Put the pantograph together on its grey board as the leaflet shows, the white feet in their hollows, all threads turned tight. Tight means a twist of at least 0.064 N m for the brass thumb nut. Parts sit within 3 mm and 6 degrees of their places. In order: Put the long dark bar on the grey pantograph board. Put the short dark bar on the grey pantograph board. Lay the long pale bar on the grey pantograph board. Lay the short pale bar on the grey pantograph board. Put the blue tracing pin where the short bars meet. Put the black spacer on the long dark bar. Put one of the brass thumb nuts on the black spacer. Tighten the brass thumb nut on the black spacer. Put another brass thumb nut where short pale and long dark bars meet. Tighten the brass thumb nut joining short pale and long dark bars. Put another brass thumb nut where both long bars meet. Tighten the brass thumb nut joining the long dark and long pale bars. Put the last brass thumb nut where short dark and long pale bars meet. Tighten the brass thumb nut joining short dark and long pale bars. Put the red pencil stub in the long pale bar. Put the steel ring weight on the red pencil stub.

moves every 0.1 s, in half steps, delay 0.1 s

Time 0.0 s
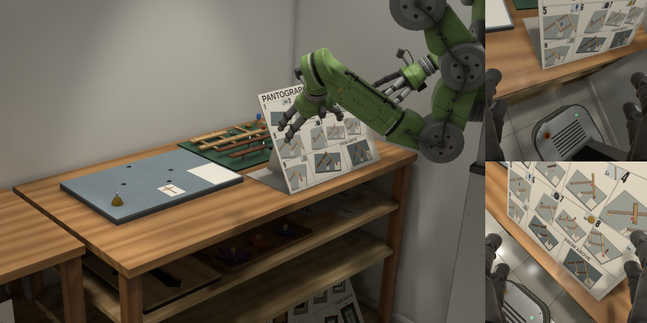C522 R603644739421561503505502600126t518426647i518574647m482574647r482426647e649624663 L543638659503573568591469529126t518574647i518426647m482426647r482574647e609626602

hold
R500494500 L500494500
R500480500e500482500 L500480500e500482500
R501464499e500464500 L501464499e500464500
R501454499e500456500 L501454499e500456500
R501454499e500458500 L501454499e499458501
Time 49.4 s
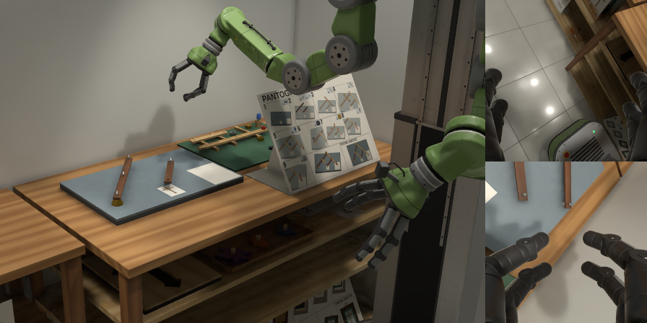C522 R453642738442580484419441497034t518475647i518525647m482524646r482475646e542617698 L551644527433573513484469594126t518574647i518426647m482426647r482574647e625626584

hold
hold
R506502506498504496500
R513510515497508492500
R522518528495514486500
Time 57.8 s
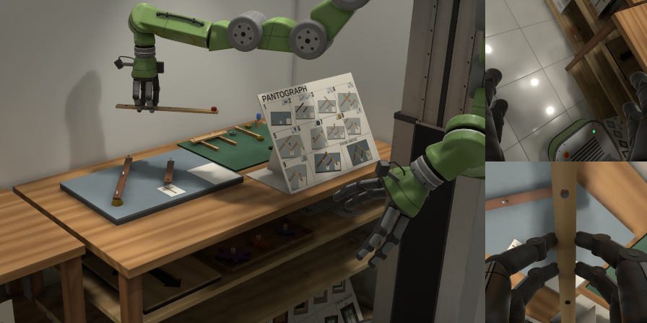C522 R430649721500600500514500599013t518486646i518515646m482515646r482486646e503587696 L551644527433573513484469594126t518574647i518426647m482426647r482574647e625626584

hold
hold
R502502500 L502502500
R502512500e498516500 L502514500e500514500
R504528500e500534500 L504530500e500532500
R504542500e500544500 L504544500e500542500
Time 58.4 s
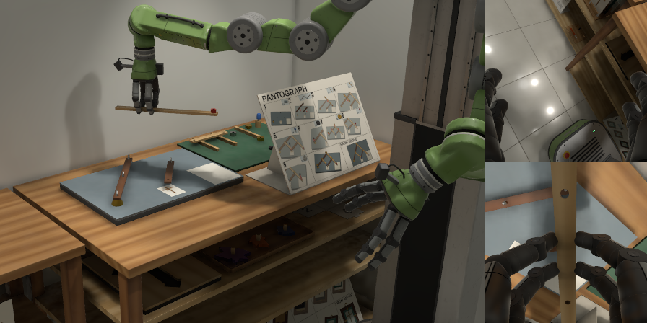C522 R430651721500600500514500599013t518486646i518515646m482515646r482486646e503588696 L551646527433573513484469594126t518574647i518426647m482426647r482574647e625627584

R502550500e498546500 L502552500e500546502
R502550500e498546500 L502552500e500546502
R502544500e500544500 L502546500e500544500
R502538502e500542500 L504540500e500544500
R504536502e500542500 L504538500e500544498
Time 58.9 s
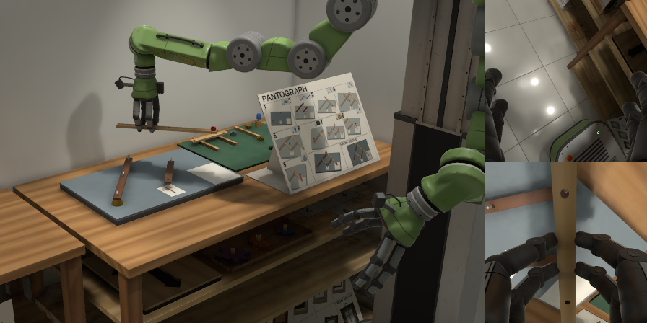C522 R430665721500600500514500599013t518486646i518515646m482515646r482486646e503601696 L551660527433573513484469594126t518574647i518426647m482426647r482574647e626639584

R504538500e500542500 L504542500e500544498
R504534500e500540500 L502536500e498542498
R502522500e498530500 L502522500e498532496
L502508500
hold
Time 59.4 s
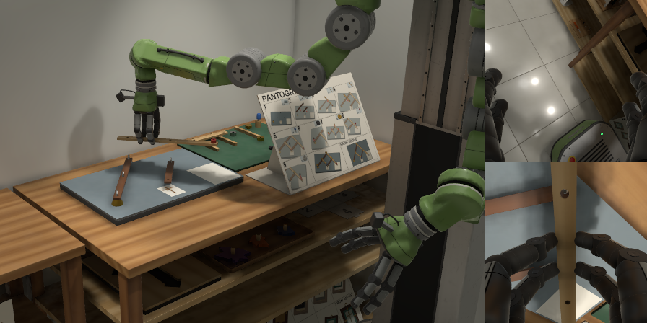C522 R430674721500600500514500599013t518486646i518515646m482515646r482486646e503612696 L551669527433573513484469594126t518574647i518426647m482426647r482574647e625650584

hold
hold
hold
R504502498
R504508498500500502500
R504518498
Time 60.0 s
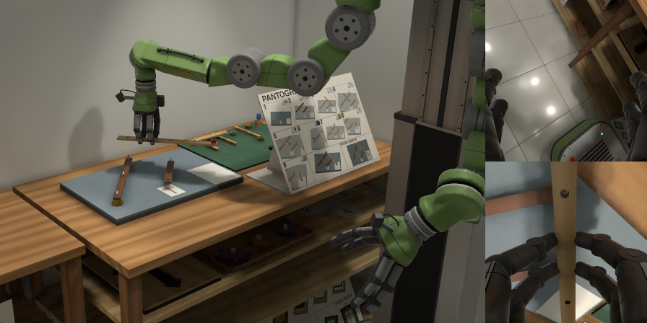C522 R430674721500600500514500599013t518486646i518515646m482515646r482486646e503612696 L551669527433573513484469594126t518574647i518426647m482426647r482574647e625650584

R504528500
R504532500
R504526500
R502518500
R504510500
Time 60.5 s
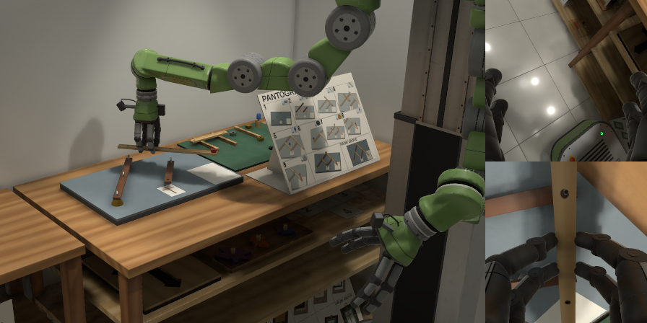C522 R430681720500600500514500599013t518486646i518515646m482515646r482486646e504616695 L551669527433573513484469594126t518574647i518426647m482426647r482574647e625650584

R502502500
hold
hold
R504498500
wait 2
R502504500
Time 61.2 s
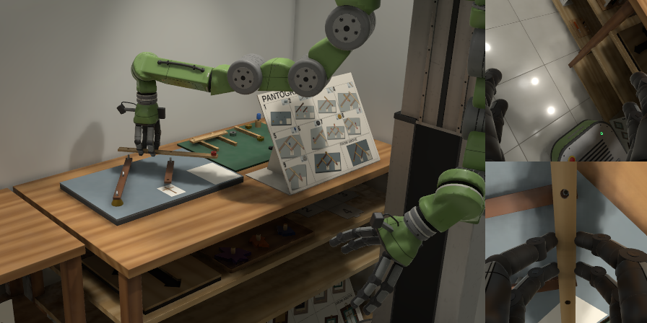C522 R430683720499600500514500599013t518486646i518515646m482515646r482486646e504616695 L551669527433573513484469594126t518574647i518426647m482426647r482574647e625650584

R504510502
R504512502
R502512500500502500500
R502510500
R502510500
